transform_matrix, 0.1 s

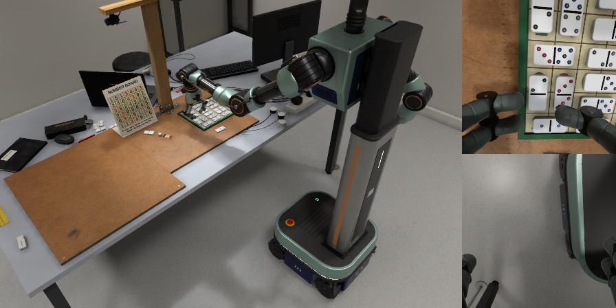R 3 -309 447, 0 0 -100, 9 100 0, 126, tips 0 -75 146, 12 74 147, -12 74 147. L 628 301 799, 0 -8 -100, 0 -100 8, 28, tips 0 23 130, 12 -22 131, -12 -22 131. Base. Camera -588 1181 1793, 57 -51 -64, -69 -73 -3
right matrix: -0.996 0.087 0.001 0.003 0.087 0.996 0.003 -0.309 0.000 0.003 -1.000 0.447; gripper: 0.126; thumb: 0.000 -0.075 0.146; index: 0.012 0.074 0.147; middle: -0.012 0.074 0.147
left matrix: 1.000 0.004 -0.003 0.628 0.004 -0.997 -0.080 0.301 -0.003 0.080 -0.997 0.799; gripper: 0.028; thumb: 0.000 0.023 0.130; index: 0.012 -0.022 0.131; middle: -0.012 -0.022 0.131
base: 0.000 0.000 0.000

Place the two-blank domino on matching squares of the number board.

right matrix: -0.996 0.087 0.000 0.003 0.087 0.996 0.002 -0.310 0.000 0.002 -1.000 0.447
left matrix: 1.000 -0.015 0.019 0.630 -0.014 -0.997 -0.078 0.298 0.020 0.077 -0.997 0.815; gripper: 0.053; thumb: 0.000 0.036 0.134; index: 0.012 -0.039 0.139; middle: -0.012 -0.039 0.139
